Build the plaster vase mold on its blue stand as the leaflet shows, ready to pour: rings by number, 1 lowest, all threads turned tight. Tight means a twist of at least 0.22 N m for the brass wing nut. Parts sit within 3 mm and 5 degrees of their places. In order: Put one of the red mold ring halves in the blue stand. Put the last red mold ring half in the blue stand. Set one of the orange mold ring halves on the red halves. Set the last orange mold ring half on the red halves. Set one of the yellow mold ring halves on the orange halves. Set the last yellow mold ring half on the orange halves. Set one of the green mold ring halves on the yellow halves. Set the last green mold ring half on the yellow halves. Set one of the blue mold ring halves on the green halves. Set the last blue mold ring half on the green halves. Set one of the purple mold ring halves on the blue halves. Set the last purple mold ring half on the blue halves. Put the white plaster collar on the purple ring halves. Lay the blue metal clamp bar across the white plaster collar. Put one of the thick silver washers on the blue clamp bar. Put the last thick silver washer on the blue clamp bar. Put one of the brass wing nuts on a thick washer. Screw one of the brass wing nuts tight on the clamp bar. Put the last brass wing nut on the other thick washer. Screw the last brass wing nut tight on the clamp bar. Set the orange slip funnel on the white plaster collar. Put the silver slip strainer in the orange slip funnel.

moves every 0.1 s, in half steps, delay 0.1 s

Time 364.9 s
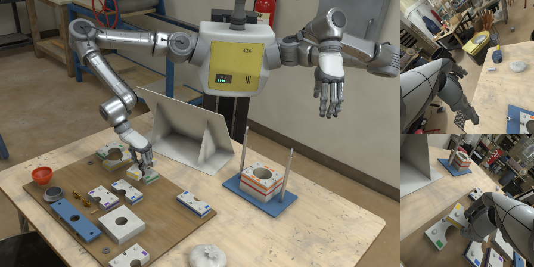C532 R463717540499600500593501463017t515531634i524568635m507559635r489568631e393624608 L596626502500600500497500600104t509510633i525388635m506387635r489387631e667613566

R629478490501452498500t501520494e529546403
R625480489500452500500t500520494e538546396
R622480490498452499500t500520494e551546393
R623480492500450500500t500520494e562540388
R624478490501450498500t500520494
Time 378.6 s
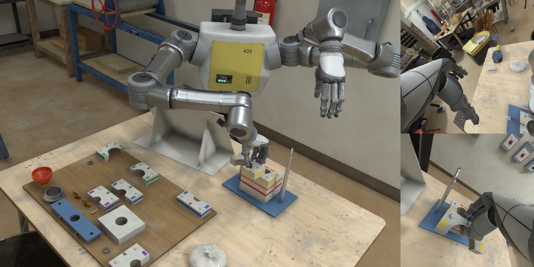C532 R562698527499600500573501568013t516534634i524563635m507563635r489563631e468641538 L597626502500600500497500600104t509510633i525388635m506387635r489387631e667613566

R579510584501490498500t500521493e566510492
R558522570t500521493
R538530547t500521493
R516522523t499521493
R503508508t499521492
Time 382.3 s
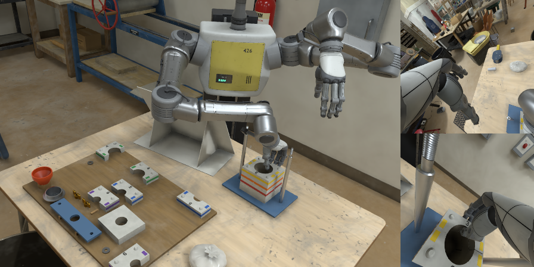C532 R579714543500600500568500574017t515532634i525564636m507565636r488565631e479651538 L597626502500600500497500600104t509510633i525388635m506387635r489387631e667613566

Rt499494501i500509500m500507500r500507500
Rt499496501i500507500r500506500
R497484501t500499500i500503500r500504500
R495452497t500502500e494468495
R479432483t500501500i500501500m500502500r500502500
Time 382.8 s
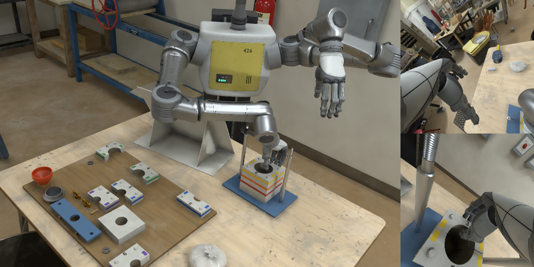C532 R579711543500600500568500574029t515527634i525573635m507572636r488573631e479648537 L597626502500600500497500600104t509510633i525388635m506387635r489387631e667613566

R449438449t499496500i500505500m500505500r500505500
R421458425t499492500i500508500m500509500r500508500
R401478420t498490500i500510500m500510500r500510500
R387494435t498490500i500511500m500511500r500511500e427494514
R377502466t498489500i500511500m500511500r500511500e413492520
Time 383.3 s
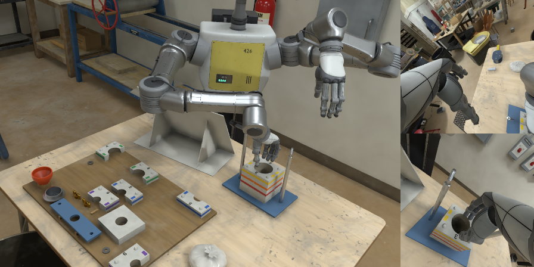C532 R561700528501600500568499574047t513519635i525582636m507582636r488583631e464642539 L596626502500600500497500600104t509510633i525388635m506387635r489387631e667613566

R370508498499498502500t498489499i500511500m500511500r500511500e399498532
R369512524t498489499i500511500m500511500r500511500e392502541
R370512540t498489500i500511500m499511500r500511500e389498551
R374516551t498489500i500510500m499511500r500511500e392500559
R377516554t498490500i500509500m500510500r500510500e398494565
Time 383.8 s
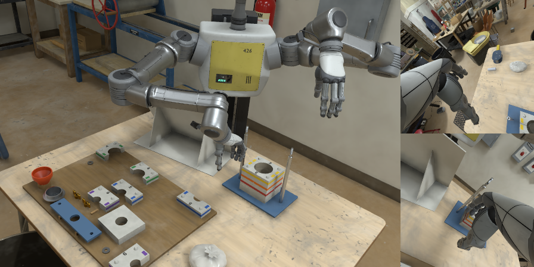C532 R528702531501600499567500574083t511502634i525601636m506600636r488601631e434641551 L596626502500600500497500600104t509510633i525388635m506387635r489387631e668613567

R379516558502498501500t499490499i500510500m500510500r500510500e405490570
R380516560t499490497i500510497m500510498r500510498e408486578
R379516560t499492497i500509497m500509497r500509497
R379516560
R380518560
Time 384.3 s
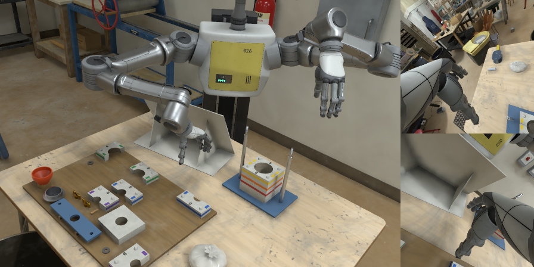C532 R497706545501600499567500575104t508487631i525616633m506616634r488617629e410637573 L596626502500600500497500600104t509510633i525388635m506387635r489387631e668613566

R380516560501498503500t500499499
R380516560e448464590
R380516560504498502500e457456590
R380516560e464456589
R379514558
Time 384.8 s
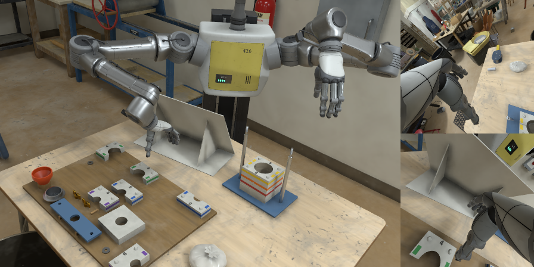C532 R466711560501600500566500576104t508485630i525617632m506618633r488618629e396626599 L596626502500600500497500600104t509510633i525388635m506387635r489387631e667613566

R379514558
R380518560501498503500
R380516560
R380516560
R381522559
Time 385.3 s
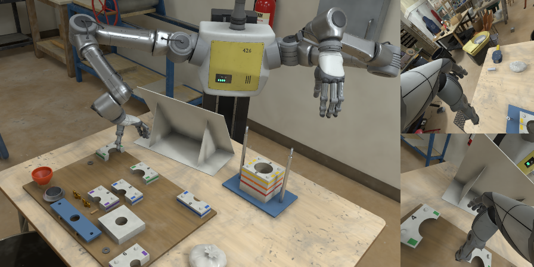C532 R434715575501600500565500576104t508485630i525617632m506618633r488618629e392614620 L596626502500600500497500600104t509510633i525388635m506387635r489387631e667613566

R395532552
R427546536
R461548521
R484528510
hold
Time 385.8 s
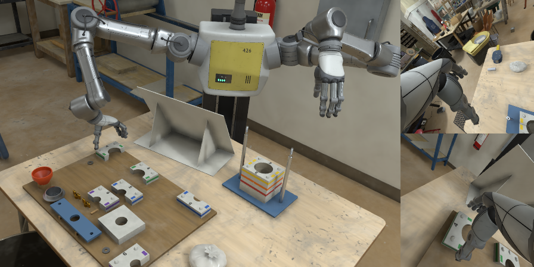C532 R415725585501600500565499576104t508485630i525617632m506618633r488618629e392614623 L596626502500600500497500600104t509510633i525388635m506387635r489387631e667613566

hold
hold
hold
hold
R504500500
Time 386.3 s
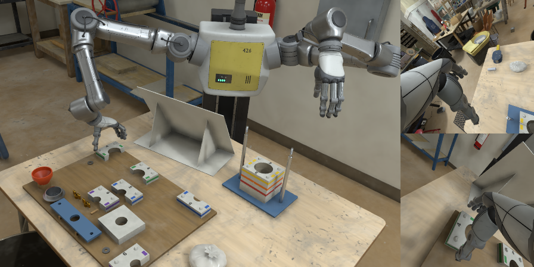C532 R414725585500600500565500576104t508485630i525617632m506618633r488618629e392614623 L596626502500600500497500600104t509510633i525388635m506387635r489387631e667613566

hold
hold
hold
R501516503
R501534503498498499500
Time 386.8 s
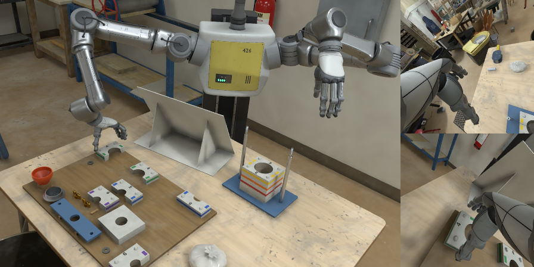C532 R415726585500600500565500576104t508485630i525617632m506618633r488618629e392615623 L596626502500600500497500600104t509510633i525388635m506387635r489387631e667613566

R501540503
R501534503500500500500
R502520501
hold
hold
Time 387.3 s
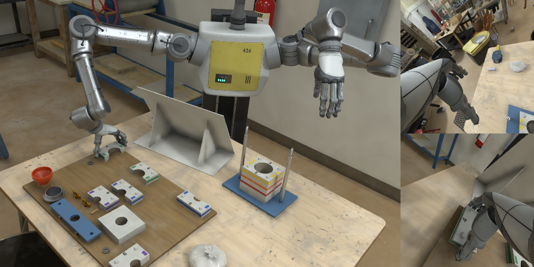C532 R415734585500600500564500576104t508485630i525617632m506618633r488618629e391620620 L596626502500600500497500600104t509510633i525388635m506387635r489387631e667613566

R503496504t500501501i500497502m500498501r500498501
Rt500504503i500494503m500494503r500495503
Ri500493502m500494502
Rt501506502i500493501m500494501r500495502
Rt500503501i500499500m500495500r500494500
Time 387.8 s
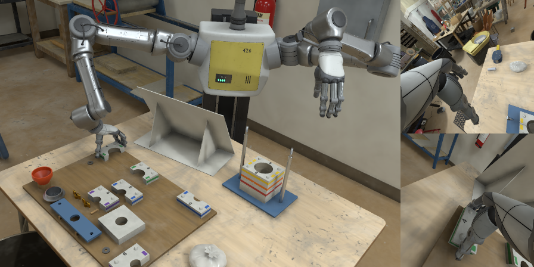C532 R415733585500600500565500576104t508486632i525612635m506611635r488613631e391619620 L596626502500600500497500600104t509510633i525388635m506387635r489387631e667613566

Rm500495500
Rm500495500r500496500
Rm500495500r500495500
Rt500506502i499499500m500499500r500496500
Rt500511503i499497501m500499500
Rt500512503r500499500
Rt500511503
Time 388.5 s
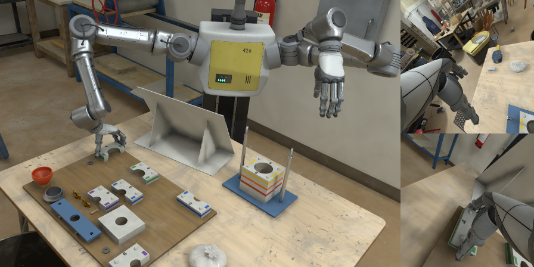C532 R415733585500600500564500576104t508487632i525611635m506607635r488606631e391619620 L596626502500600500497500600104t509510633i525388635m506387635r489387631e667613566

Rt500511503i500497501m500497501r500498501
Rt500511503i500496502r500497501
Rt500513503i500495501m500496500
R504494502t500514503r500498500
R507464499t500515503i500496501m500495500r500497500
R519434493t499515503m500494500
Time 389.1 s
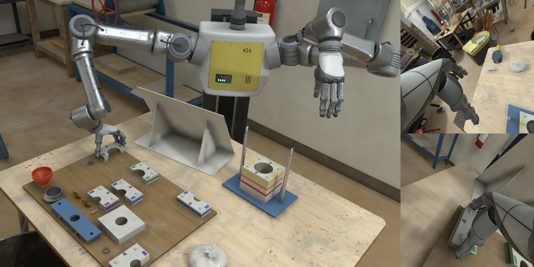C532 R415733585500600500564500576103t509490633i525609635m506608635r488608631e391618621 L596626502500600500497500600104t509510633i525388635m506387635r489387631e667613566

R555428477t499515503i500494502m500493501r500495501
R591440462t499516503i500493502m500492500
R611458449t499517503i499492502
R617470445t499519503i499491502e503532442
R619476446t499521503
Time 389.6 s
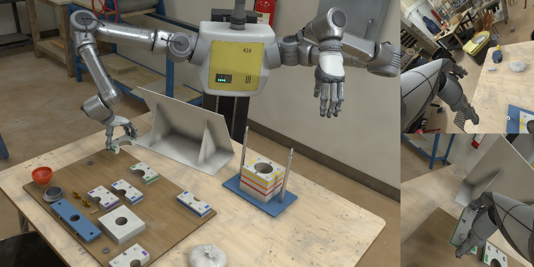C532 R434718576499600500564500576102t509490633i525609636m506607635r488607631e392618616 L596626502500600500497500600104t509510633i525388635m506387635r489387631e667613566

R621474447499502497500t499522503i500491502m500492500
R620474448t498522503
R620474448t498521503r500495501
R620474448498502499500t498521503e534542405
R621474447t498521503e543538401
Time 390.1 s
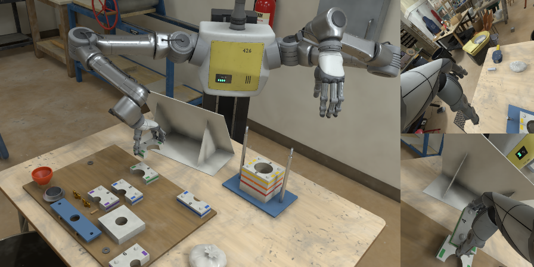C532 R465712561500600500565500576101t509491633i525609636m506607635r488607631e397629594 L596626502500600500497500600104t509510633i525388635m506387635r489387631e667613566

R621474447499502497500t498521503e550538400
R619474446499502497500t498521503e561534400
R619474446t498521503
R621474447498502499500t497521503
R620476448t497521503r501495501
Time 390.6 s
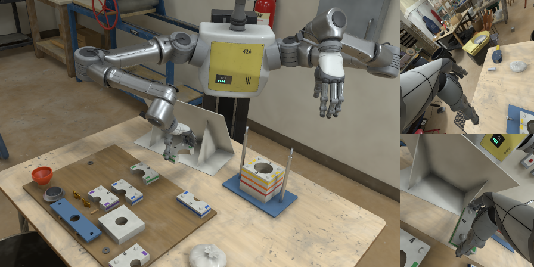C532 R496705547500600500566500575101t509491633i525609636m506607635r488607631e413637569 L596626502500600500497500600104t509510633i525388635m506387635r489387631e667613566

R620474448499502497500t497521503e590514414
R621474447t497521503
R620474448498502499500t497521503
R620476453t497521503r500496501
R622476458498502499500t497521503e611498440
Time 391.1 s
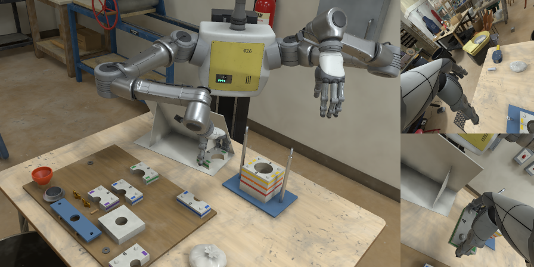C532 R527699533499600501567500574101t509491633i525609636m507607635r489607632e439640548 L596626502500600500497500600104t509510633i525388635m506387635r489387631e667613566

R626478473t497521503e611496449
R625482498t497521503e606502459
R610492539t497521503e584506473
R587506573t497521503e556508485
R558522574497502496500t497521503e532516493
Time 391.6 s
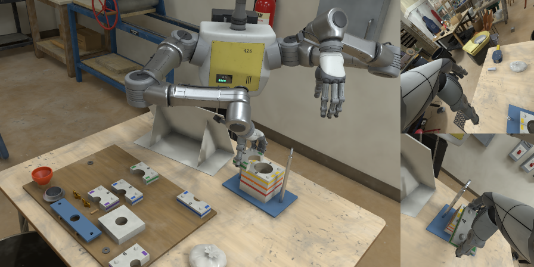C532 R558696533499600501568500574101t509491633i525609636m507607635r489607632e462639539 L597626502500600500497500600104t509510633i525388635m506387635r489387631e668613566

R531536555t496521503e519526498
R513526528t496521503
R502510510t496521503
Rt496521503
Rt496521503
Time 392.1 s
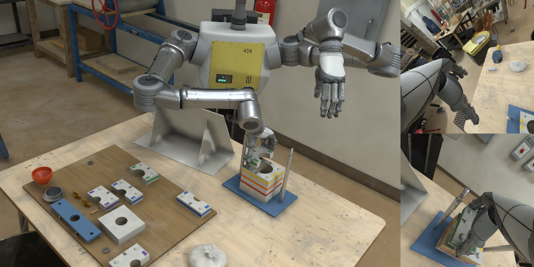C532 R564701542500600500568500573101t509490633i525609636m507607635r489607632e465642539 L596626502500600500497500600104t509510633i525388635m506387635r489387631e667613566

Rt496521503
R499498502t496521503
Rt496521503m500491501
R496498503t496521503
Rt496521503
Rt496521503
Rt496521503
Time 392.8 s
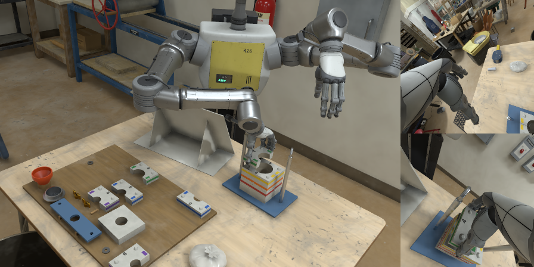C532 R564701542500600500568500573101t509490633i525609636m507607636r489607632e464642539 L596626502500600500497500600104t509510633i525388635m506387635r489387631e668613566

Rt496521503
R499504502t496521503
R497512501t496521503
R497516501500502500500t496521503
R497516501t496521503
R498516504t496521503
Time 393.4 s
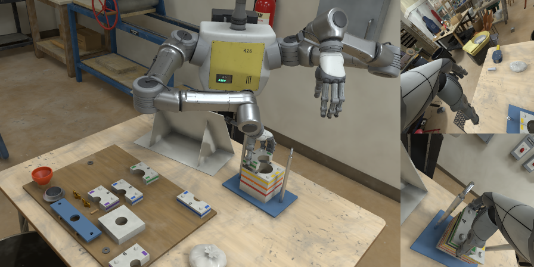C532 R564705542500600500569500573101t509490633i525609636m507607636r489607632e464644539 L596626502500600500497500600104t509510633i525388635m506387635r489387631e668613566

R498516504t495521503
R499510502t495521503
Rt495521503i500492502
Rt495521503
Rt495521503
Rt495521503
Rt498510502i500496501m500496500r500498500
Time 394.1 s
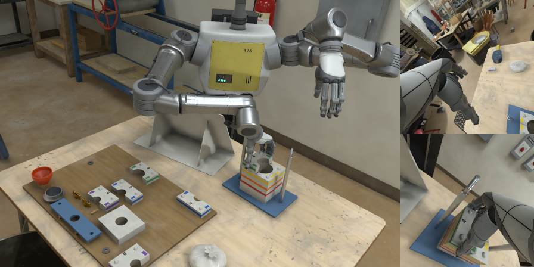C532 R564707542500600500569500573103t509489632i526610636m507607636r489608632e464646539 L596626502500600500497500600104t509510633i525388635m506387635r489387631e668613566

R498500504t500501500i499500500m500499500r499500500
Rt500499500i500501500m500501500r500501500
hold
Ri501500500m500501500r500501500
Rt500501500i500501500m500502500r500502500
Rt500497499i500507497m500505500r500506499
Rt500498498i500510495m500507498r500507498
Ri499504497
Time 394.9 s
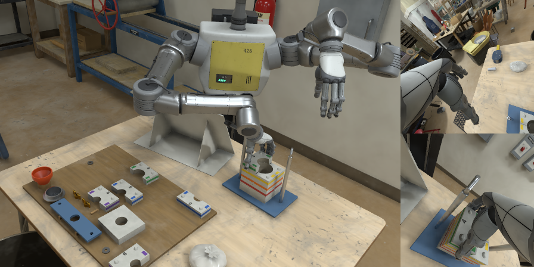C532 R564707542500600500569500573104t508485631i526615634m507612636r489613631e464646539 L596626502500600500497500600104t509510633i525388635m506387635r489387631e668613566

R497478501t500501500i499499500
R496444498i499497502
R482428474500498500500i500499501m500501499r500502499
R458440436500496500500e482464500
R430466420502486501500e473478505
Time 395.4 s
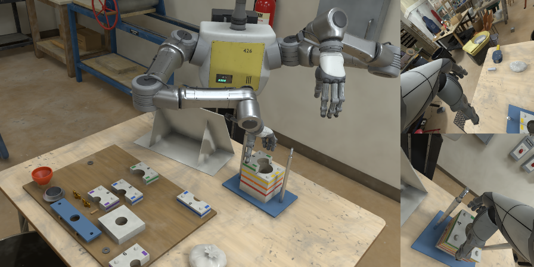C532 R562697539500600500568500573104t508486631i525617633m507616633r489617629e462639539 L597626502500600500497500600104t509510633i525388635m506387635r489387631e667613566

R402490431502472501500e467494509
R384510460500460500500
R375522492499452502500
R377526512499448502500
R381528523501446503500e449508522
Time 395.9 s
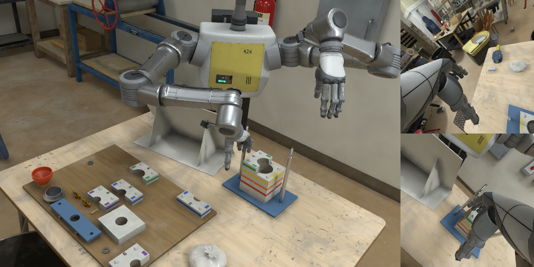C532 R534697527501600500542500591104t508486631i525617633m507616633r489618629e449641543 L596626502500600500497500600104t509510633i525388635m506387635r489387631e667613566

R385530527501444503500e457504520
R388530531500440504500e459504520
R389532533500440504500e455508525
R390528532501442503500e455488525
R387530533501442503500e451470528
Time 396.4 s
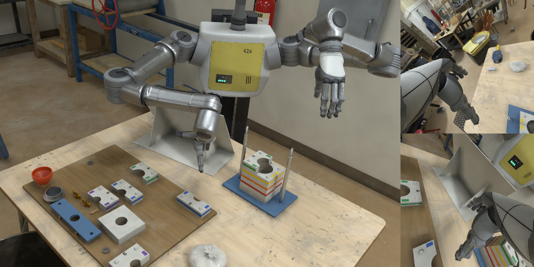C532 R505705534501600500492501600104t508486631i525617633m507616633r489618629e435640551 L596626502500600500497500600104t509510633i525388635m506387635r489387631e668613566

R387528533501442503500e453460529
R384528534501442503500e451454532
R382530535501446503500e447464541
R381534536499450502500e440486551
R381542536499456502500e436504560
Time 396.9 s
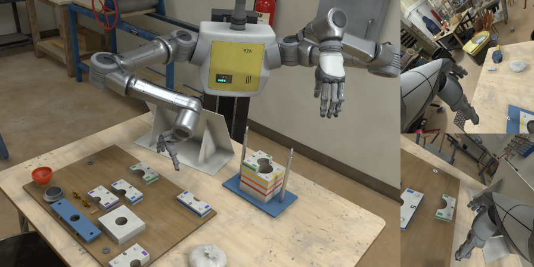C532 R475713542501600500445500583104t508486631i525617633m507616633r489618629e420631562 L596626502500600500497500600104t509510633i525388635m506387635r489387631e668613566

R399548530499466502500
R435556520499480502500
R467548513
R488526506
hold
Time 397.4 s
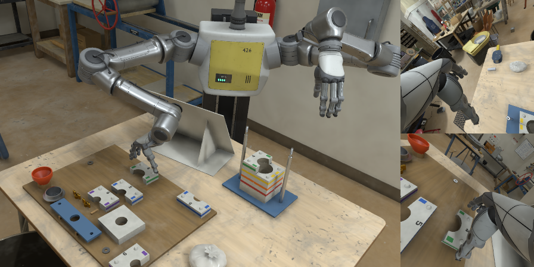C532 R457725547501600500429500570104t508486631i525617633m507617633r489618629e412635570 L596626502500600500497500600104t509510633i525388635m506387635r489387631e668613566

hold
R500498504
hold
R501502503
R501518503
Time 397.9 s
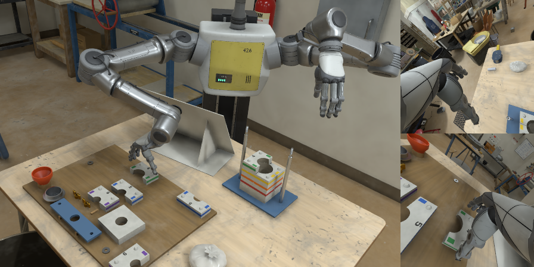C532 R457725547500600500429500570104t508486631i525617633m507616633r489618629e412635570 L596626502500600500497500600104t509510633i525388635m506387635r489387631e668613566

R501534503
R501538503
R499534502
R501520503
R501506503500498500500
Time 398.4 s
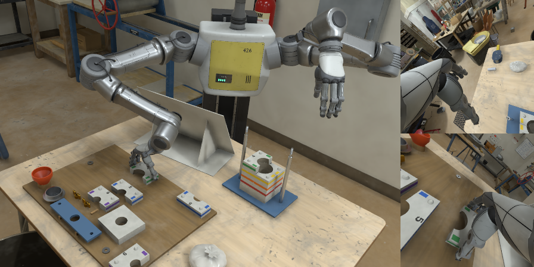C532 R457734547500600500429500570104t508486631i525617633m507616633r489618629e413641569 L596626502500600500497500600104t509510633i525388635m506387635r489387631e668613566

hold
R499496502500500500500t500502501i500497501m500499501r500498501
Rt501505502i500494502m500496502r500495502
Rt501506502i500495502r500495502
Rm500496502r500495501
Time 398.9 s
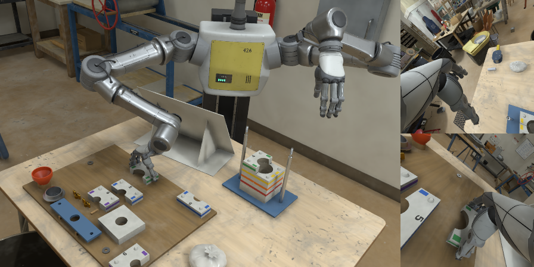C532 R457734547500600500428500570104t509488632i525613634m507614634r489615630e413641569 L596626502500600500497500600104t509510633i525388635m506387635r489387631e668613566

Rt500499500i500498501m500496501r500496501
R501500503i500503499m500496500r500494500
Rm500495500r500494500
Rm500495500r500499500
Rt500510503i499496501m500499500r500499500
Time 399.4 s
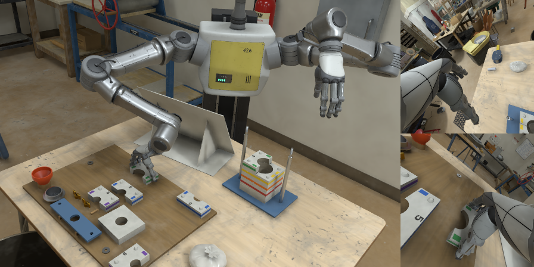C532 R457734548500600500428500570104t508487632i525615634m507609635r489608631e413641570 L596626502500600500497500600104t509510633i525388635m506387635r489387631e668613566

Rt500519505i499491503m500497501r500497501
Rt500526505i499488504m500495501r500496501
Rt500524504m500492501r500495501
Rt500524504i500487503m500491500
Rt500523504r500496501
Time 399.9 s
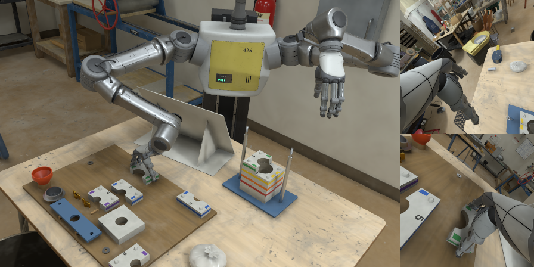C532 R457733547500600500428500570104t509491633i525612635m507609636r489609631e413641569 L596626502500600500497500600104t509510633i525388635m506387635r489387631e668613566

Rt500523504
R501494503t500524504r500496501
R504466500t500524504i499490503
R515436496500502500500t500524504
R548426487500512500500t499524504i499489503
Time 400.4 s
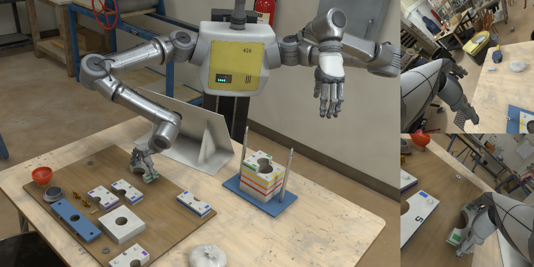C532 R458727547500600500429500570104t509490633i525612635m507608635r489608632e413637569 L596626502500600500497500600104t509510633i525388635m506387635r489387631e668613566

R582432477500524500500t499524504
R606444468502534501500t499524504e568484432
R615456464502540501500t499524504
R617462465500544500500t499524504
R613462467501548498500t499524504
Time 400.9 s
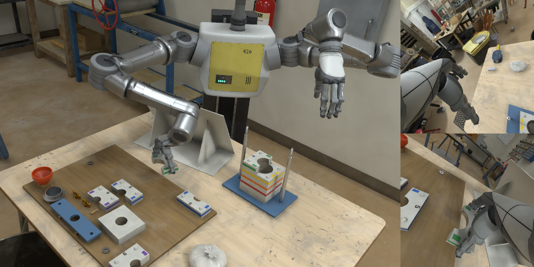C532 R483714539499600500453500588104t509490633i525612635m507608635r489608632e428634555 L596626502500600500497500600104t509510633i525388635m506387635r489387631e667613566

R609462470501550498500t499524504
R608464469499550497500t499524504e565492460
R609466467499550497500t499524504
R609464467499552497500t499524504
R608464469501554498500t499524504
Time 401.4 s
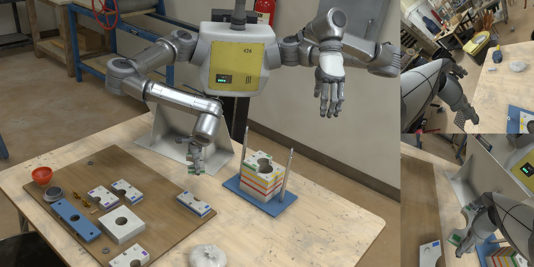C532 R512705530499600500497500600104t509490633i525612635m507608635r489608632e444632545 L596626502500600500497500600104t509510633i525388635m506387635r489387631e667613566

R608464469499552497500t499524504e559492473
R608466469499552497500t499524504e560490476
R609464470498550499500t499524504e564490477
R614466475498550499500t499524504e565494480
R618466481499548497500t499524504e566490483
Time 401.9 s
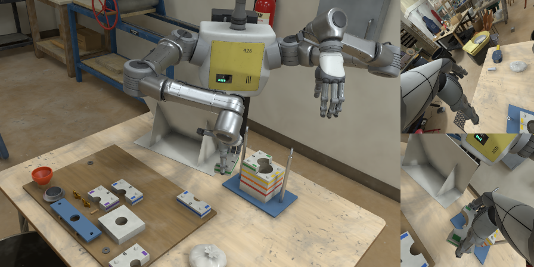C532 R540696522499600501541500591104t509490633i525612635m507608635r489608632e460629539 L596626502500600500497500600104t509510633i525388635m506387635r489387631e668613566

R619470492499544497500t498524504e567488485
R618474508497538496500t498524504e569484486
R612490535497528496500t498524504e560492491
R600504554499520497500t498524504e554498494
R573522552499512497500t498524504
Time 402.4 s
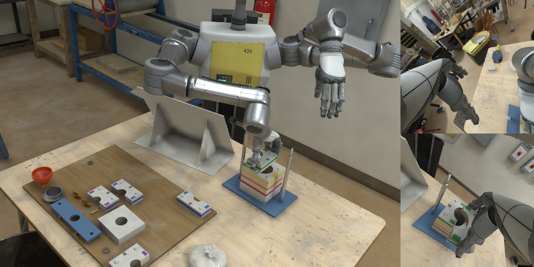C532 R570693526499600501567500575104t509490633i525612635m507608635r489608632e477625536 L597626502500600500497500600104t509510633i525388635m506387635r489387631e668613566

R544534539t498524504
R518526522t498524504
Rt498524504
R499498502t498524504r501497500
Rt498524504
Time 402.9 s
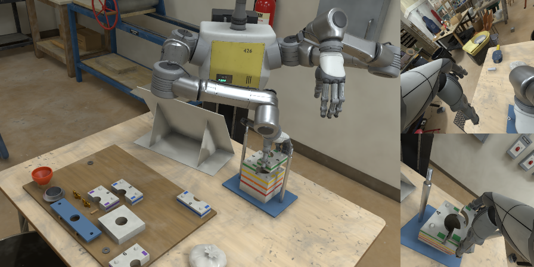C532 R576698531500600500568500573104t509490633i525612635m507608635r489608632e480628536 L596626502500600500497500600104t509510633i525388635m506387635r489387631e667613566

Rt498524504
R502504501t498524504r500496501
R504510497498498499500t498524504
R503520499t498524504
R499524502t498524504
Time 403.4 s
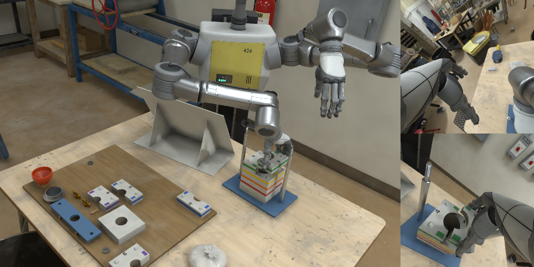C532 R577700530500600500567500574104t509490633i525612635m507608635r489608632e482630536 L597626502500600500497500600104t509510633i525388635m506387635r489387631e667613566

R496524503t498524504
R496518505t498523504
R495512506t498523504
R495508506t498523504
R494510504t498524504
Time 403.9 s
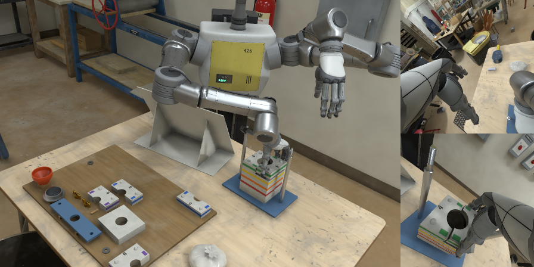C532 R576705531500600500567500574104t509490633i525612635m507608635r489608632e481633536 L596626502500600500497500600104t509510633i525388635m506387635r489387631e667613566

R496512503t498524504i499489503
Rt498524504
R498502504t498524504
Rt498524504
Rt498524504
Rt498518503i499492502m500494500r500498500
Rt499506501i500497501m500498500r500499500
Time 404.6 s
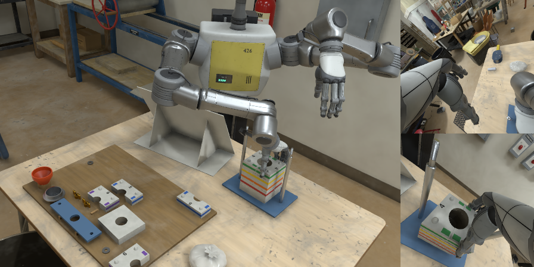C532 R576707531501600500568500574104t509490633i525612635m507608635r489608632e481634536 L596626502500600500497500600104t509510633i525388635m506387635r489387631e668613566

R499498502t500499500i501500500m500501500r500501500
Ri500501500
Rt500499500i500501499m500501500r500501500
Ri500502499m500501500r500502500
Rt500497498i500503498m500503500r500503500
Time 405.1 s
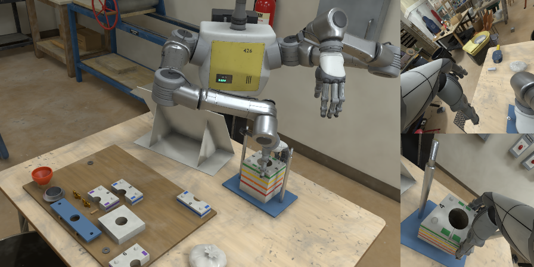C532 R576707531500600500568500574104t508487632i525612635m507609635r489609632e481634536 L597626502500600500497500600104t509510633i525388635m506387635r489387631e667613566

R496494503t500497498i500502499m500502500e503492499
R496466503t500499499m500502500r500502500e499478497
R487434500t500503502i500499501m499498500r500499500e487468500
R451426496t501507503i500496502m499495500r500495500e454460504
R410440497t501510503i500492502m500491500r500492500e422468510
